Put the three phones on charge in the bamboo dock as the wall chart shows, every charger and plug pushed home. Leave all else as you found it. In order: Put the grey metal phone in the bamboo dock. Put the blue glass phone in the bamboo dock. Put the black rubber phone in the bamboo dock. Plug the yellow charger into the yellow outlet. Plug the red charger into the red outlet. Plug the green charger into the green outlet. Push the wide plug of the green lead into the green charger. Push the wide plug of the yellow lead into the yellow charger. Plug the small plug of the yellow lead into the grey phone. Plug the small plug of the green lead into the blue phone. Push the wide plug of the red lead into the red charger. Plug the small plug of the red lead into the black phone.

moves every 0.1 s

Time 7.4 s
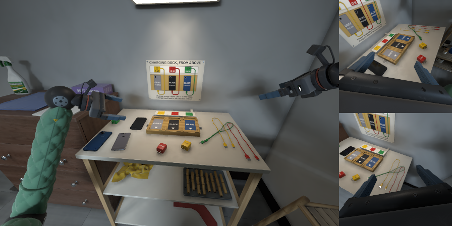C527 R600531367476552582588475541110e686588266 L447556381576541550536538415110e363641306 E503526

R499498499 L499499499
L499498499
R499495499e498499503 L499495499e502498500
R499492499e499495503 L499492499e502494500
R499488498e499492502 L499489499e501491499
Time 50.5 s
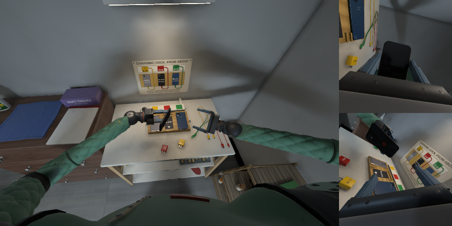C550 R539647366411510544518418554103e683593274 L497647371599504511504400499077e356645273 E494550

R487497497511489500500e493503521 L508492494
R487497497511489500500e493503520 L505494496500500498500
R487497497511489499500e492501523 L503495496500500498500
R488497498511489499500e492494529 L502495497
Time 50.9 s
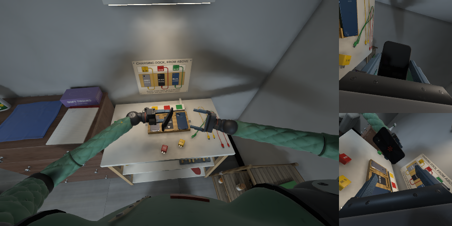C550 R534646365405504531509409541103e680593282 L500645369599501510501400500076e358647272 E494550

R488497498510490500500e492490532 L501497498500500499500
R488496499510490500500e491487534
R488497498510490500500e490487534
R488497498511490500500e488486536
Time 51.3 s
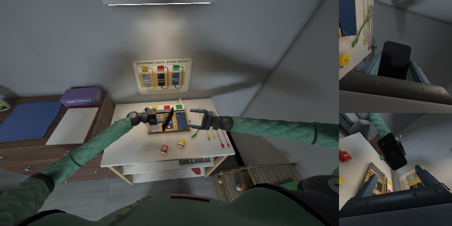C550 R529645365401500516504404528103e677587295 L501644369599500510500400500076e358647272 E494550

R485497497511490500500e486486537
R481496497512489499500e482485541
R480496497512488499500e480483543
R480496497512489500500e479485541
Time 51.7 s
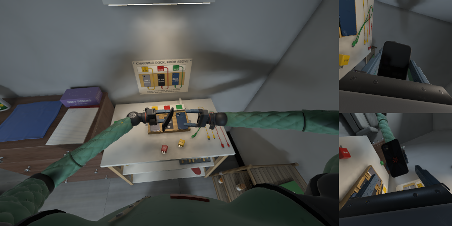C550 R522645364400499501501401512103e671581310 L501644369599500510500400500076e358647272 E494550

R481496497511490500500e478486538
R485497497508492499500e482489529
Re490494516
R498499498
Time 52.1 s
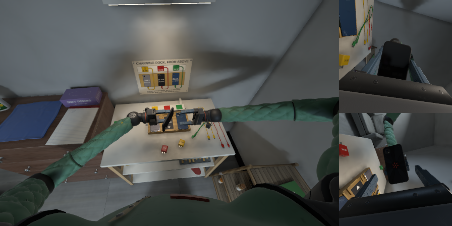C550 R517644363401500490500400500103e666576320 L501644368599500510500400500076e359647271 E494550

hold
hold
hold
hold
hold
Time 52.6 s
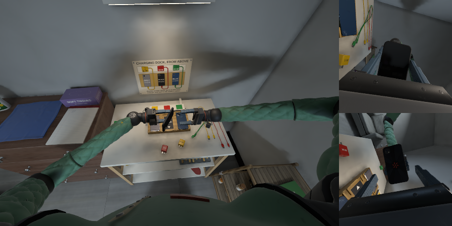C550 R516644364401500490500400500103e665575320 L501644368599500510500400500076e358647272 E494550

L499498499
R498499498
hold
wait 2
R495498499
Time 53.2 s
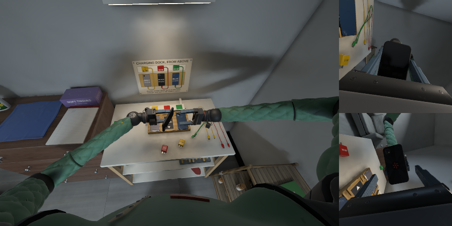C550 R516644363401500490500400500103e665576320 L501644368599500510500400500076e358647272 E494550

R491498498e490500512
R483498497e485498519
R477498497e482497523
R475498497e479498525
